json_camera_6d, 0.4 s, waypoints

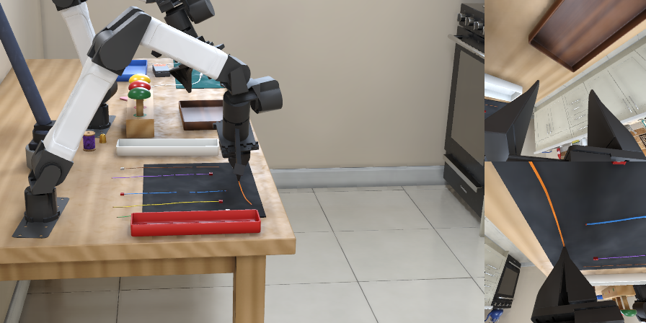R -9 31 1780, -3 69 73, -98 12 -15, 0. L -116 -211 2142, 44 86 27, 67 -51 53, 75. Camera 669, 2 -94 -34
{"right": {"position": [-0.009, 0.031, 1.780], "rotation": [0.191, 0.717, -0.670, -0.981, 0.117, -0.154], "gripper": 0.000}, "left": {"position": [-0.116, -0.211, 2.142], "rotation": [-0.595, 0.053, 0.802, 0.673, -0.512, 0.533], "gripper": 0.075}}

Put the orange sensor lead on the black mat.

{"right": {"position": [-0.008, 0.033, 1.781], "rotation": [0.191, 0.717, -0.670, -0.981, 0.117, -0.154], "gripper": 0.000}, "left": {"position": [-0.116, -0.211, 2.142], "rotation": [-0.595, 0.053, 0.802, 0.673, -0.512, 0.533], "gripper": 0.075}}
